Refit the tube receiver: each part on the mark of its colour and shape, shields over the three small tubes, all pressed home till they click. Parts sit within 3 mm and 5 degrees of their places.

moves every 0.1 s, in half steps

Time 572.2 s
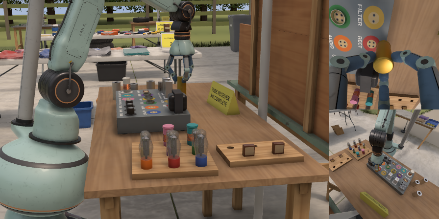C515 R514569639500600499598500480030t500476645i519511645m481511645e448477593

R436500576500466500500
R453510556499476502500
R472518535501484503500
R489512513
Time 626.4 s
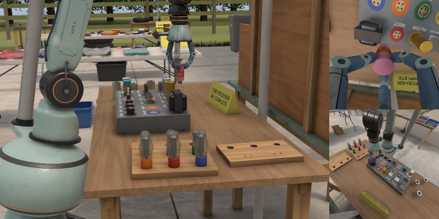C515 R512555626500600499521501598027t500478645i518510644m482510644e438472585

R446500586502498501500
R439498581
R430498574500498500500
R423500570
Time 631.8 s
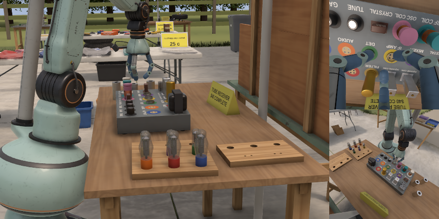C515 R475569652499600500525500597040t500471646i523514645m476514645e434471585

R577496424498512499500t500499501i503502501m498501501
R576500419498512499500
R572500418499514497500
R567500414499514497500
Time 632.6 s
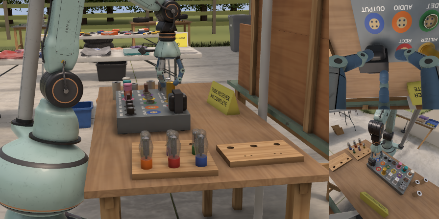C515 R503568614499600501544500590043t500471647i526515646m475514646e431470582

R539500397498514499500
R533502397498514499500
R529502396498514499500
R522502392498514499500
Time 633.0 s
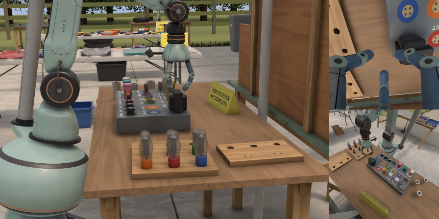C515 R510568591499600501553500585043t500471647i526515646m475514646e431470582

R513502393498514499500
R507502391498514499500
R501500391498514499500
R496502387498514499500
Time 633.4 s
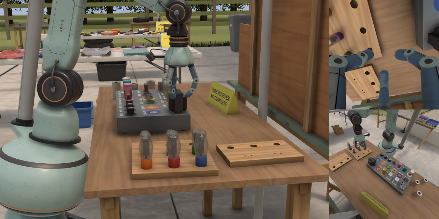C515 R511568567500600501562499579043t500471647i526515646m475514646e432471582

R491504390498514499500
R486508393497514501500
R481514393497512501500
R479524401498512499500
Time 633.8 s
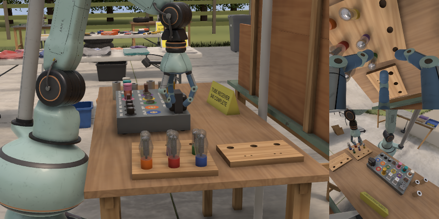C515 R507570544500600501569499572043t500471647i526515646m475514646e436471580

R478536411498510499500
R484542438497506501500
R491542468497504501500
R497526489
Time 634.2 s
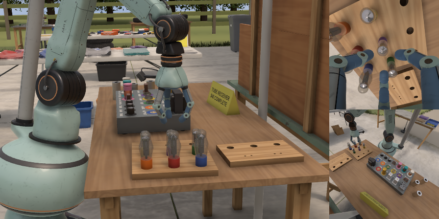C515 R504579533500600501572500569043t500471647i526515646m475514646e442473576

hold
hold
hold
R498516499
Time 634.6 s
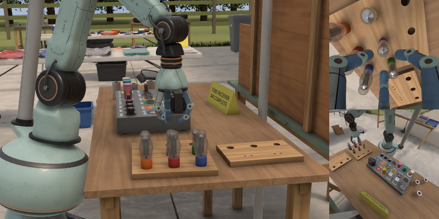C515 R504579533500600500572500569043t500471647i526515646m475514646e443473576

R494532498498502499500t500505500i496498500m503498500
R497540497
R498540499t500505500m503498500
R500538500t500503500i496498500m504498500
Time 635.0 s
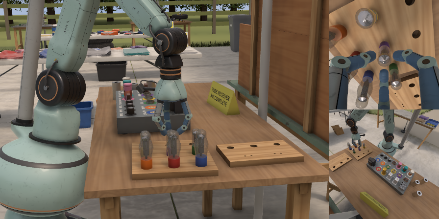C515 R503588532500600499573501568035t500476647i522513646m478513646e446474574

R500534500i499499500m501499500
R500520500t500506498i493496498m507496498
Rt500502499i498498499m502499499
R500500500t500507498i492495497m508496497
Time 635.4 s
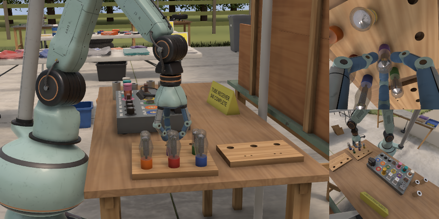C515 R503591532500600499573501568026t500480645i518511645m482510645e448475573

Rt500501500i499499500m501500500
Rt500505498i493496497m507496497
Rt500509496i488493494m512493494
Rt500510495i486492493m513492493
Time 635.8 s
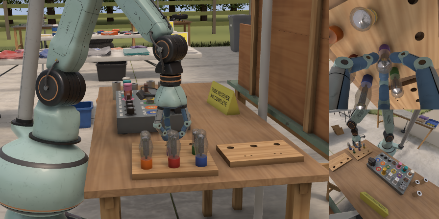C515 R503591532500600499573501568022t500481645i517510645m484509645e448475573

Rm512493494
hold
Rt500509496i488493494m512494494
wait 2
R500482500
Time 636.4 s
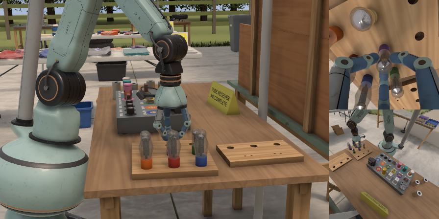C515 R503591532500600499573501568022t500482645i516510645m484509644e448475573

R500460500
R503430505
R505408512
R511400525
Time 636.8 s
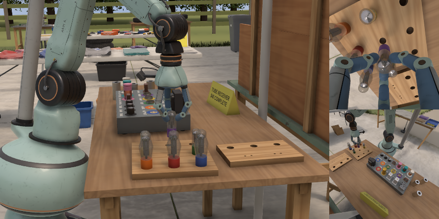C515 R504575534500600499573500568022t500482645i516510645m484509644e441472577

R517404539
R525418558502498501500
R533432575
R535454589
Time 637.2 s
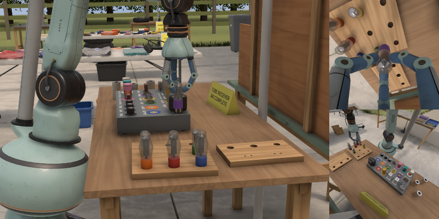C515 R510558548500600499573500569022t500482645i516510645m484509644e434471581

R534470597500500500500
R531484602
R528492603
R524496608502498501500
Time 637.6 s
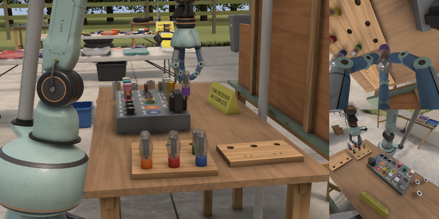C515 R517554570500600499572501569022t500482645i516510645m484509644e433471582

R519498607
R514500607
R509500610
R503500610503498499500
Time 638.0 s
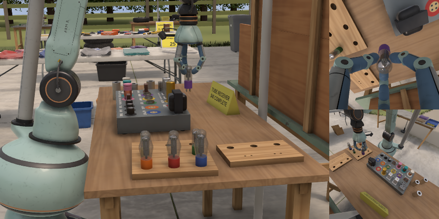C515 R520554594500600499572501569022t500482645i516510645m484509644e435471583

R496500612
R490498612
R484498608
R479500607500498500500
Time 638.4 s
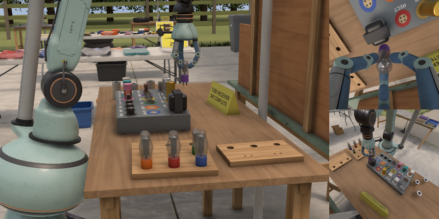C515 R517553617500600499571500570022t500482645i516510645m484509644e438472584

R471500604
R465500604
R461498603
R455498601
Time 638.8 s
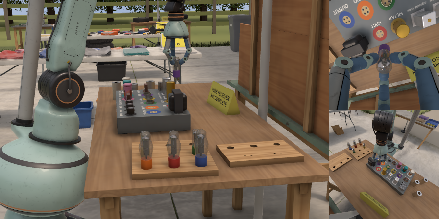C515 R509552640501600499571500571022t500482645i516510645m484509644e440473588

R450500599502498501500
R445500594
R444500591i488492493m512495494
R439506588
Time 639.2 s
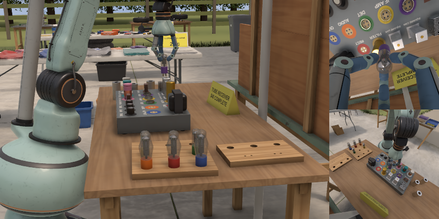C515 R497552661501600499570500571022t500482645i516509645m484509644e442475594

R435514584
R435530580
R439546573502498501500
R448566557
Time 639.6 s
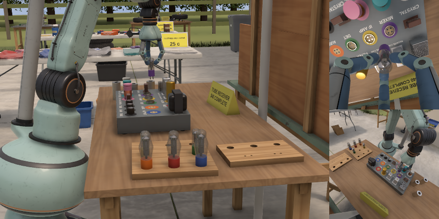C515 R484560677501600499570500572021t500482645i517509645m484509644e443478602

R463580538
R479574521
R493556508
R500530500
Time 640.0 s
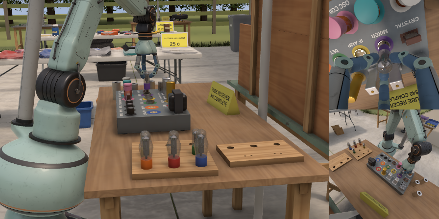C515 R480574681500600499570500572021t500482645i517509645m484509644e444480608

R501508498
hold
hold
R500500500
R500502500499500502500
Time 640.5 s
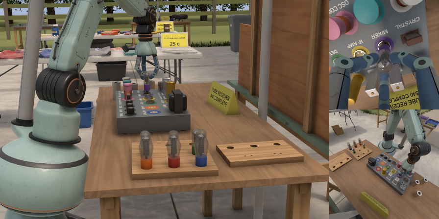C515 R480574681500600500570500572021t500482645i517509645m484509644e444481608

R503506499
R503508499
R500510500
R500510500
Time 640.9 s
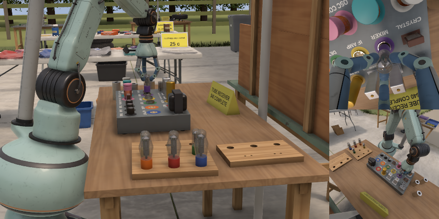C515 R480576681499600500570501572021t500482645i517509645m484509644e445481609

R500510500i487493493m511493494
R500510500
R500510500
R500510500
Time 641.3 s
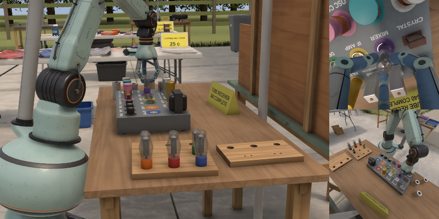C515 R480578681499600500570501572021t500482645i516510645m483509644e445481609

R500510500
R500506500
hold
Ri488492494m512495495
R500502500
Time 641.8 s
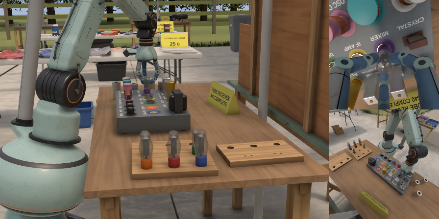C515 R480579681499600500570501572021t500482645i516509645m483509644e445482610

Rt500512494i484490491m516493492
R500506500t500521489i474484482m526486483
R500512500t500525485i469482476m530483477
R500516500m530484477
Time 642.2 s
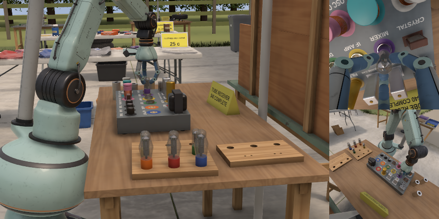C515 R480580681500600500570500572020t500482645i516509644m484508644e446482610

R500518500499500502500m530484478
R500522500
R499524502m530483478
R499528502
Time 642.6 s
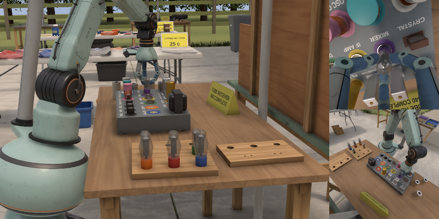C515 R480580681499600500570500572019t500483644i516509644m484508643e446482610

R499532502
hold
R499532502
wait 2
R499518502t500513494i483490491m516491491
R499504502t500501500i499500500m501500500
R499502502t500498500i501501500m499501500
